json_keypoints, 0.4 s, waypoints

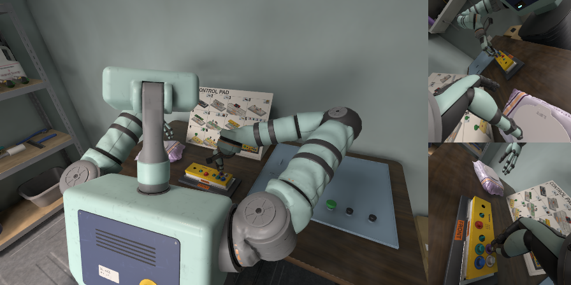R 474 -12 827, 0 0 -100, 76 65 0, 0, tips 12 35 104, 18 42 106, 3 43 105. L 583 306 879, 0 0 -100, 13 99 -1, 81, tips 13 10 103, 18 -89 104, 3 -90 105. Base. Camera -127 -263 1342, 78 34 -52, 35 -93 -9
{"right": {"points": [474.0, -12.1, 946.9, 466.8, -18.7, 826.9, 482.1, -5.7, 827.0], "thumb": [12.4, 35.1, 104.0], "index": [17.8, 42.4, 105.6], "middle": [3.2, 43.1, 104.6]}, "left": {"points": [583.5, 307.0, 998.9, 589.9, 356.3, 878.6, 576.4, 256.6, 879.1], "thumb": [12.7, 10.3, 103.3], "index": [17.8, -89.0, 104.3], "middle": [3.4, -89.5, 105.3]}, "base": [0.0, 0.0, 0.000]}

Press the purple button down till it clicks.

{"right": {"points": [474.2, -12.9, 930.2, 466.9, -19.4, 810.2, 482.4, -6.3, 810.3], "thumb": [13.0, 39.3, 102.9], "index": [17.8, 38.8, 104.4], "middle": [3.5, 42.0, 104.8]}, "left": {"points": [583.5, 306.3, 999.0, 589.9, 355.7, 878.8, 576.4, 256.1, 879.2]}, "base": [-0.1, 0.0, 0.000]}
